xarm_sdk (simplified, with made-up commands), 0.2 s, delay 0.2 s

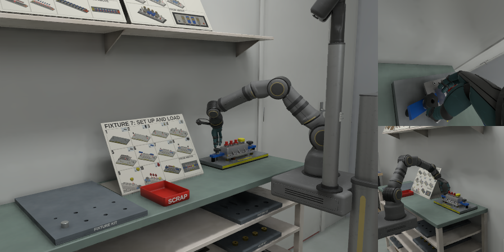R 548 120 104, 0 0 -100, 51 -86 0, 46, tips 13 10 105, 18 69 105, 3 69 105. Base. Camera -634 1307 463, 75 -64 -16, -65 -76 -1
arm.set_servo_cartesian([548.3, 119.9, 104.0, -179.9, 0.2, 30.7])
arm.set_gripper_position(487)
arm.move_thumb(12.8, 9.9, 104.6)
arm.move_index(17.7, 68.7, 105.3)
arm.move_middle(3.4, 68.5, 105.2)
base.move(0.0, 0.0, 0.0)

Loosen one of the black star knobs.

arm.set_servo_cartesian([546.0, 120.0, 86.5, -180.0, -0.3, 31.2])
arm.move_thumb(12.7, 9.6, 104.6)
arm.move_index(17.7, 68.1, 105.6)
arm.move_middle(3.4, 69.0, 105.3)
